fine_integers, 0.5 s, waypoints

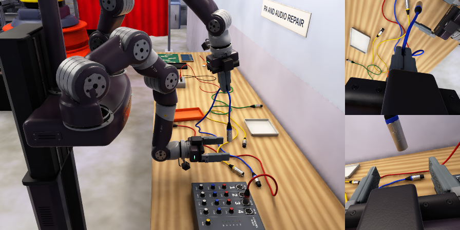R 475 -19 134, 100 0 2, 0 -100 1, 94. L 477 41 345, 20 8 -98, -95 -24 -21, 5. Base. Camera 249 -877 715, 5 89 -46, 100 -5 1
47540,-1922,13428,21958,58,22404,9400,47651,4092,34501,-23354,18073,-1654,537,0,0,0

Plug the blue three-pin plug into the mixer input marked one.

47490,-1881,13422,21958,59,22404,9400,47659,4090,34516,-23355,18073,-1658,0,2,4,6
